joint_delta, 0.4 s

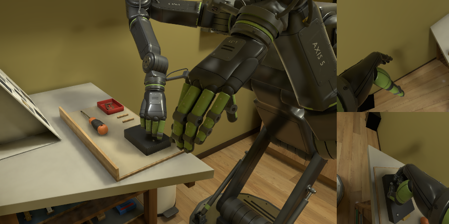R joints 101 45 -126 119 -124 28 -141, 418 -98 32, 1 0 -100, 59 81 1, 4, tips 18 33 106, 18 61 108, 7 43 74, -10 40 66, -22 39 60. L joints 63 23 -19 98 31 -115 22, 558 226 264, 0 0 -100, -100 0 0, 96, tips 15 12 123, 21 -106 124, 4 -106 125, -13 -107 122, -28 -104 102. Torso joints 399. Base. Camera 833 482 470, -55 -71 -44, -80 60 2

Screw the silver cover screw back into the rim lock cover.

R497499502500498502504496t500505500i501495500m500500500r500500500l500500500 B500500500
